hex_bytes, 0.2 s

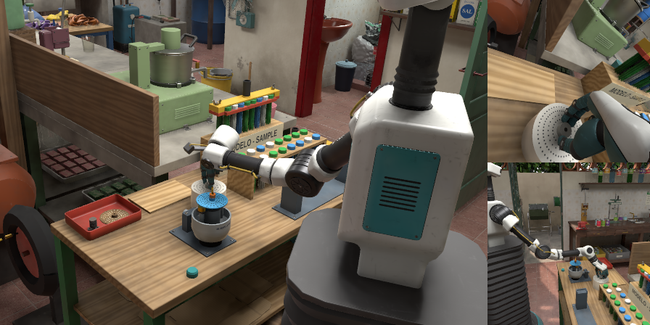R -66 794 1490, 0 100 1, -29 -1 96, 21, tips 15 29 125, 24 65 126, 6 65 125, -10 41 67, -21 39 60. Base. Camera 881, 3 43 90, 100 -6 0

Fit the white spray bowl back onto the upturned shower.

800800800800800800F3780A7E280280180D8018007D0800800800800800800800800800800
